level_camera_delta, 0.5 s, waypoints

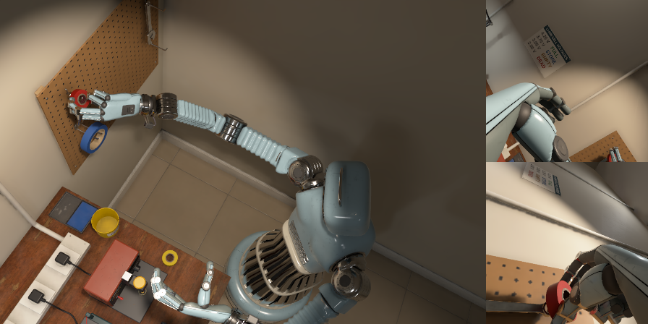R -271 1150 694, -82 18 54, -56 -46 -69, 53, tips 16 57 128, 26 126 127, 6 127 127, -10 64 58, -22 63 51. L 48 1117 202, -16 -9 98, 99 -6 15, 108, tips 16 -23 126, 25 -155 127, 7 -155 127, -11 -156 122, -28 -156 103. Camera 1637, 16 90 41, 98 -18 0

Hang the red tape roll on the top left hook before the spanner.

R490511504513500527485t501514499i499490500m500490499r500500500l501499501 L500500500
